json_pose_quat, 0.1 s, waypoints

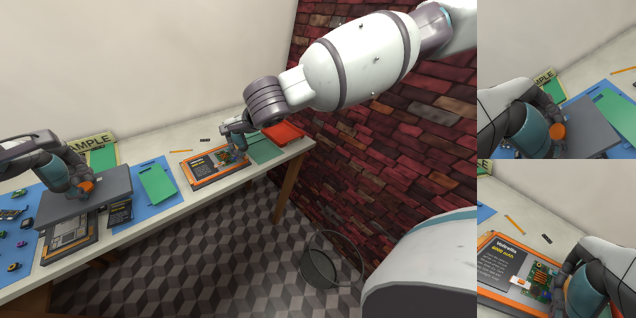R 613 -259 45, 0 0 -100, 99 -12 0, 0, tips 24 45 134, 27 68 137, 8 54 84. L 629 143 118, 2 -3 -100, -100 0 -2, 27, tips 21 -35 153, 34 -83 155, 9 -83 154. Base. Camera 248 -43 428, 60 -38 -70, -53 -85 0
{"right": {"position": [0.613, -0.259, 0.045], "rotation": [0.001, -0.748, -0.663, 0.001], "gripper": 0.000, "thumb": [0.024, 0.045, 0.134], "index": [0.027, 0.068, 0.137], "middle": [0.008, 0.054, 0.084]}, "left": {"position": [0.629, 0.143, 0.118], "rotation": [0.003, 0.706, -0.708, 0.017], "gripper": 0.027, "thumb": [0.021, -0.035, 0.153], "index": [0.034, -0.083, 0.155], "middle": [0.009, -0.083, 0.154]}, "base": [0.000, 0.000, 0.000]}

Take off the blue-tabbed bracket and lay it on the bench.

{"right": {"position": [0.595, -0.288, 0.043], "rotation": [0.000, -0.748, -0.663, -0.001], "thumb": [0.025, 0.050, 0.132], "index": [0.028, 0.064, 0.134], "middle": [0.008, 0.054, 0.085]}, "left": {"gripper": 0.012, "thumb": [0.022, -0.045, 0.151], "index": [0.033, -0.077, 0.153], "middle": [0.009, -0.077, 0.152]}}
